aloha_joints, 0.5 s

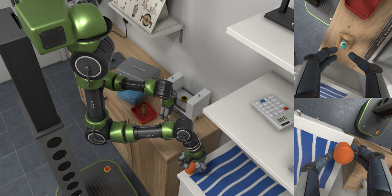R joints 40 -11 115 -14 -71 -156, 339 -468 143, -4 7 -100, -44 89 8, 36, tips 0 -27 145, 12 26 146, -12 26 146. L joints -54 21 77 -36 -91 -102, 431 -171 148, -6 -3 -100, 89 44 -7, 27, tips 0 22 145, 12 -22 146, -12 -22 147. Torso joints 761. Base. Camera -162 -921 1232, 38 60 -71, 84 -55 -2
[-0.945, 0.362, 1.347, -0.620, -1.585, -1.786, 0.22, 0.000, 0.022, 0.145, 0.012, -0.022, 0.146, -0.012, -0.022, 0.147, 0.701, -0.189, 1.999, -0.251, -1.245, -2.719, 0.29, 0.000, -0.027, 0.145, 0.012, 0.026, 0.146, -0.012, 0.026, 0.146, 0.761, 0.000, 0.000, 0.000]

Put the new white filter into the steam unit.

[-0.946, 0.362, 1.251, -0.621, -1.506, -1.729, 0.22, 0.000, 0.023, 0.145, 0.012, -0.023, 0.146, -0.012, -0.023, 0.147, 0.701, -0.188, 1.998, -0.250, -1.245, -2.719, 0.17, 0.000, 0.004, 0.132, 0.012, -0.003, 0.134, -0.012, -0.002, 0.135, 0.761, 0.000, 0.000, 0.000]
